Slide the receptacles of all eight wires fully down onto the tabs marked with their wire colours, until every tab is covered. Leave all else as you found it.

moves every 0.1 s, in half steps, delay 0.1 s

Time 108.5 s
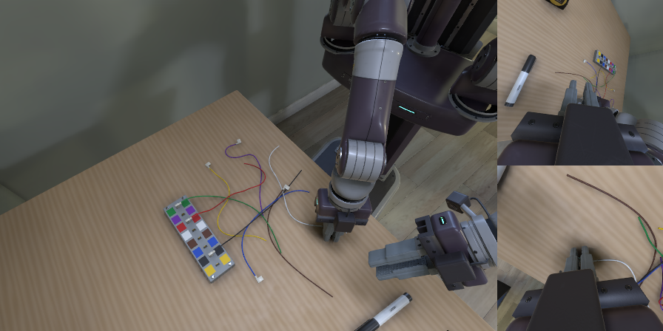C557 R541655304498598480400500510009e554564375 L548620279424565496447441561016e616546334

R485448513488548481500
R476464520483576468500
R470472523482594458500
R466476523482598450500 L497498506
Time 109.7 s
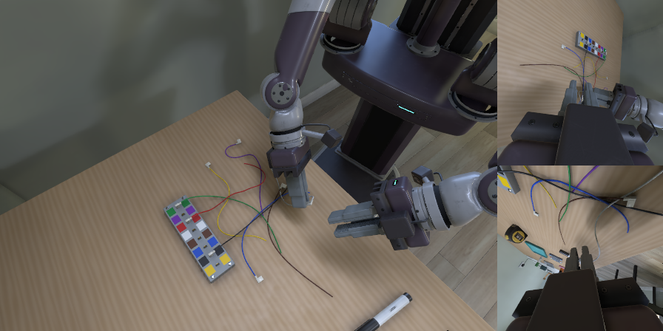C557 R522636316523574437561539569009e536548397 L531619300425565512460442571016e608544341

R470476521501560426500 L446502570500518500500
R474480518501548438500 L451510552500512500500
R483486513502534454500 L463516531
R489490507503522468500 L477516514500504502500
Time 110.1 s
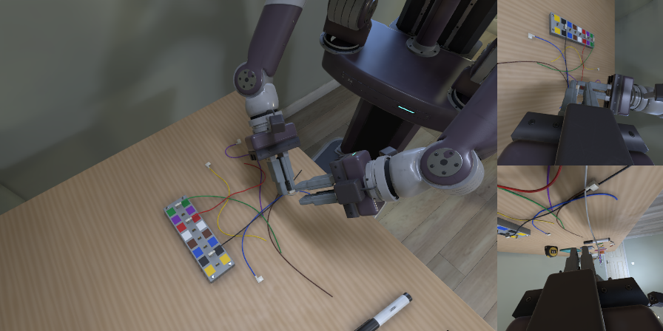C557 R516632320529561426594498535009e531548401 L519621314427566520468442575016e601546343

R496494504502510482500 L490510505
hold
hold
hold
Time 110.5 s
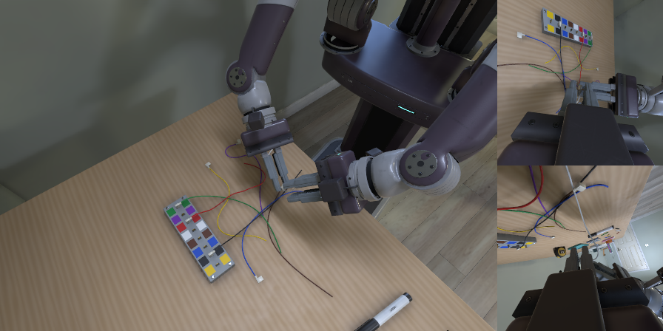C557 R515631321531558425595486528009e529549401 L517623315427565521470442575016e600547343

hold
hold
R504498500 L502496500
hold
L502498500
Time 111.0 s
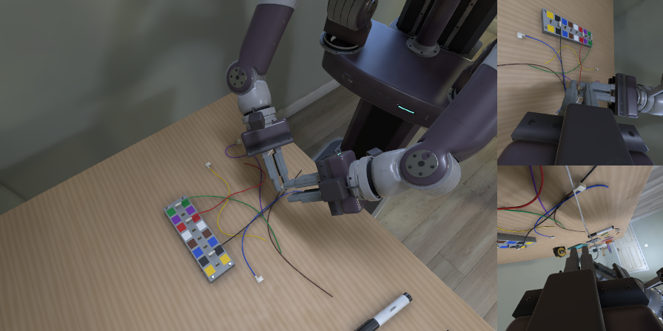C557 R515631320531558425595487529009e530549401 L517622314427565521470442575016e600547343

hold
L502498500
L502498502500500500505
L495504506
